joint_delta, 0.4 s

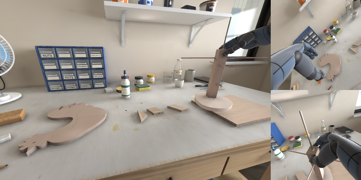R joints 40 53 2 93 68 -71 49, 581 -444 254, 36 67 -65, 88 -47 0, 23, tips 17 21 105, 26 60 106, 7 60 106. L joints 125 29 -81 102 85 -97 72, 476 101 399, 0 0 -100, -100 0 0, 52, tips 17 -6 106, 26 -74 107, 7 -74 107. Torso joints 361. Camera 244 -21 248, 92 -20 -33, -22 -98 0

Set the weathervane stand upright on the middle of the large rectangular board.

R577529509279576483302485t506537483i500474488m500485495 L500500500500500500500501t500500500i500500500m500500500
